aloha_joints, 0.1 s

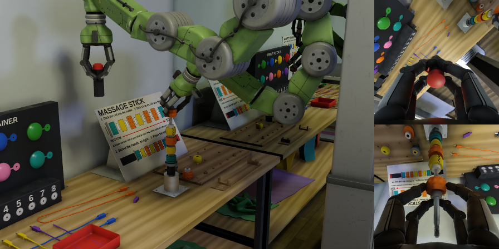R joints -11 -12 26 111 132 109 73, 542 -165 1030, 61 -12 -78, 19 98 0, 35, tips 18 -26 147, 18 25 146, -18 4 146, -18 -7 146. L joints -11 41 54 22 110 160 154, 636 88 1177, 0 0 -100, -84 -54 0, 0, tips 18 7 146, 18 -7 146, -18 -9 145, -18 6 145. Torso joints 812. Base. Camera -235 1155 1414, 45 -85 -28, -88 -47 0
[-0.194, 0.718, 0.946, 0.381, 1.921, 2.785, 2.686, 0.00, 0.018, 0.007, 0.146, 0.018, -0.007, 0.146, -0.018, -0.009, 0.145, -0.018, 0.006, 0.145, -0.200, -0.202, 0.450, 1.946, 2.296, 1.895, 1.273, 0.28, 0.018, -0.026, 0.147, 0.018, 0.025, 0.146, -0.018, 0.004, 0.146, -0.018, -0.007, 0.146, 0.812, 0.000, 0.000, 0.000]

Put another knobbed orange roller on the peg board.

[-0.194, 0.718, 0.946, 0.380, 1.921, 2.785, 2.686, 0.00, 0.017, -0.002, 0.142, 0.022, 0.008, 0.138, -0.014, 0.004, 0.139, -0.014, -0.008, 0.138, -0.198, -0.178, 0.571, 1.943, 2.185, 2.101, 1.129, 0.16, 0.018, -0.015, 0.144, 0.018, 0.012, 0.143, -0.018, -0.009, 0.139, -0.018, 0.006, 0.140, 0.812, 0.000, 0.000, 0.000]
